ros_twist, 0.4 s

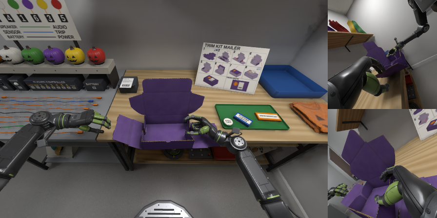R 462 -110 80, -3 99 -12, 99 4 11, 50, tips 15 14 125, 24 79 125, 6 79 126, -10 40 66, -22 39 60. L 432 276 99, 13 -61 -78, -17 76 -63, 35, tips 15 -22 125, 23 -72 125, 7 -72 125, -10 -40 66, -22 -39 60. Base. Head 0 46. Camera 101 2 574, 69 0 -72, 1 -100 0

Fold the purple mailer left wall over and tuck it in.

right_twist: {linear: {x: 0.000, y: 0.000, z: 0.000}, angular: {x: 0.00, y: 0.00, z: 0.00}}
right_gripper: {position: 0.053}
right_thumb: {thumb_x: 0.000, thumb_y: 0.000, thumb_z: 0.000}
right_index: {index_x: 0.000, index_y: 0.000, index_z: 0.000}
right_middle: {middle_x: -0.002, middle_y: 0.002, middle_z: -0.002}
right_ring: {ring_x: 0.000, ring_y: 0.000, ring_z: 0.000}
right_little: {little_x: 0.000, little_y: 0.000, little_z: 0.000}
left_twist: {linear: {x: 0.018, y: -0.035, z: -0.078}, angular: {x: -0.07, y: 0.00, z: -0.08}}
left_gripper: {position: 0.035}
left_thumb: {thumb_x: 0.000, thumb_y: 0.000, thumb_z: 0.000}
left_index: {index_x: 0.000, index_y: 0.000, index_z: 0.000}
left_middle: {middle_x: 0.000, middle_y: 0.000, middle_z: 0.000}
left_ring: {ring_x: 0.000, ring_y: 0.000, ring_z: 0.000}
left_little: {little_x: 0.000, little_y: 0.000, little_z: 0.000}
cmd_vel: {linear: {x: 0.000, y: 0.000}, angular: {z: 0.000}}
head: {pan: 0.00, tilt: 0.00}
